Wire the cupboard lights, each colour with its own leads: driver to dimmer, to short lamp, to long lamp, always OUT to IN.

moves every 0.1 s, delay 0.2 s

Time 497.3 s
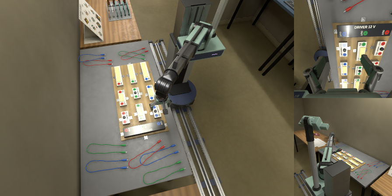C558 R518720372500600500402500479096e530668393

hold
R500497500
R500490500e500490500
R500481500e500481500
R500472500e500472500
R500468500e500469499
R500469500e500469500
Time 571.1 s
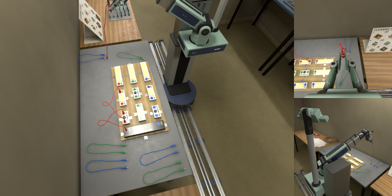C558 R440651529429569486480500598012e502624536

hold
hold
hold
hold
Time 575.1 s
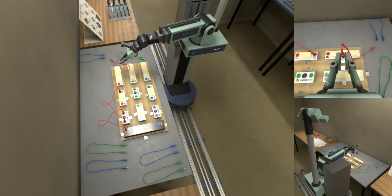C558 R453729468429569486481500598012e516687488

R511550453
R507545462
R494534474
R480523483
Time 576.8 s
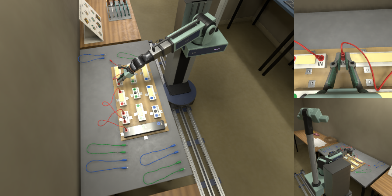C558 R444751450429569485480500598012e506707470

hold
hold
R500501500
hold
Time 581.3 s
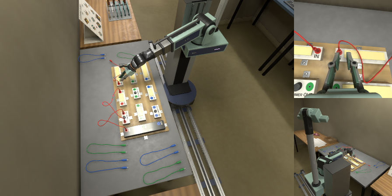C558 R448748456434574487467487594033e507702475

R489494527519482494500
R489495527519483494500
R488496527519483495500
R488497527519483495500
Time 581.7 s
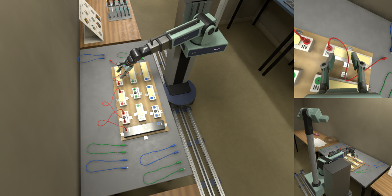C558 R444746464442581491449472581049e500697480

R487498527519483495500
R487498527519483494500
R487498527520483494500
R487499526520482494500
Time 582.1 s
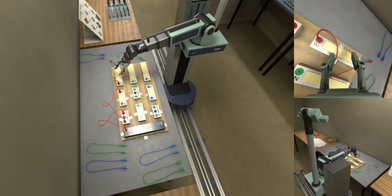C558 R441745473448585498433461563049e493695483

R487499527520482494500
R487500526519483494500
R487500527519483494500
R486501526519483494500
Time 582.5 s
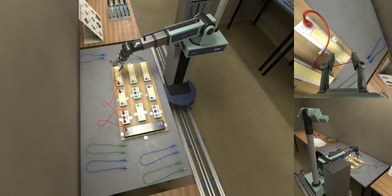C558 R437745481454588507420455540049e487693486

R486501527519483495500
R487501526519483495500
R487501526519483495500
R487502526520483494500
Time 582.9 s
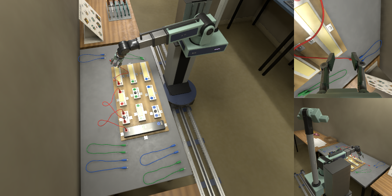C558 R433745489457589516412455515049e481693488

R486503526520483494500
R486503526520483494500
R487503526519483494500
R487504526519483494500
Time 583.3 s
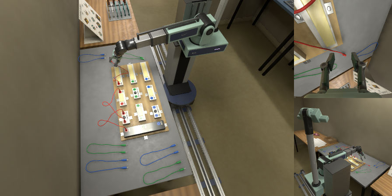C558 R429746497459587527409460489049e476695489

R487505526519482494500
R486506526519482495500
R486506525519483495500
R487508525519483495500
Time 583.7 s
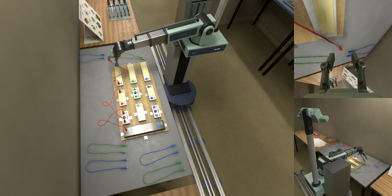C558 R424747507458583538412472462049e472698492

R487509524519483494500
R488512523519483494500
R489514521519483494500
R492515516516486495500
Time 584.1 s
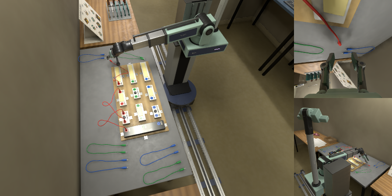C558 R421750513456578545418486444049e470703494

R494514511513488497500
R497509506508493498500
hold
hold
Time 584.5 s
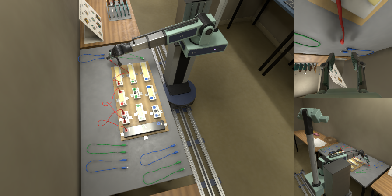C558 R419754518453573550426499432049e469709495

hold
R500503499500501500478
R499514498500505500500
R498527498500509500500
R498531498500509500500
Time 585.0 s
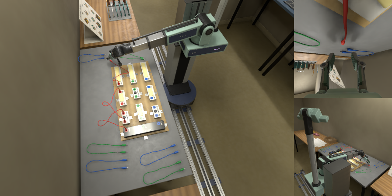C558 R418755518453572551427500432048e469710495

R499528499
R500519500
R501512500
R500507500
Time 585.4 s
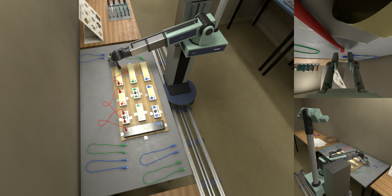C558 R418764517457572555421500438027e466718492

hold
hold
R500500500500500500473
hold
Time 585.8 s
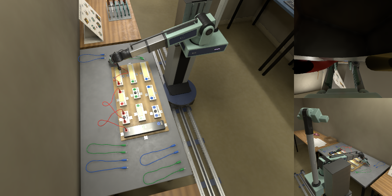C558 R418766517457572555421500439027e466719492

hold
hold
hold
hold
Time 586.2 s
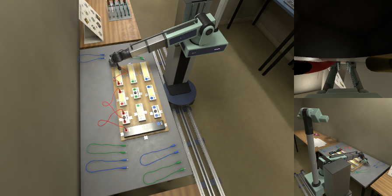C558 R418766517457572555421500439012e466719492

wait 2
R500487495496505501500
R499474488492509503500
R498462477488514504500
R498458466485517505500
R498458457484519506500
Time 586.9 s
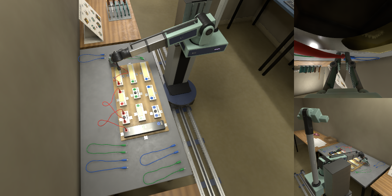C558 R418760515460575553417494445012e464713491

R499460451483520506500
R501464447483520506500
R502467445483520506500
R504470443483520506500
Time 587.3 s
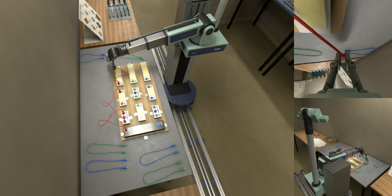C558 R417747500465581547408481465012e461699481

R505472442483520506500
R507474442482520506500
R508475441482520506500
R510477442482520506500
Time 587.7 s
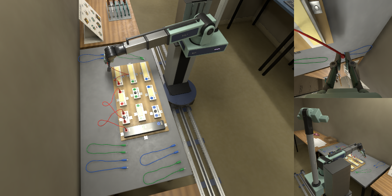C558 R418739485468586540405471487012e459688470

R512478441483520506500
R515481441483520506500
R517482441482520506500
R519484441482520506500
